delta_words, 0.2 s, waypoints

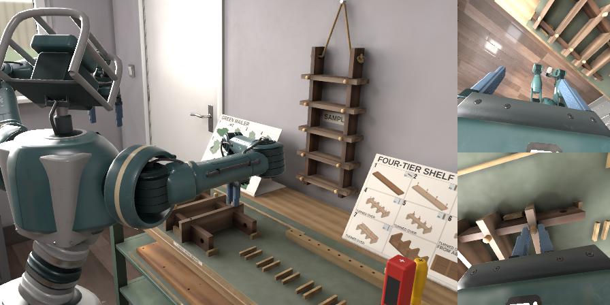R 17 542 1262, 0 100 1, 62 0 -78, 19. L -420 287 1355, 0 100 0, 88 0 -47, 110. Base. Camera 643, 0 28 96, 100 0 0

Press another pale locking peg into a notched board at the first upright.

R up 15 tipaway 0 L right 0 B500500500
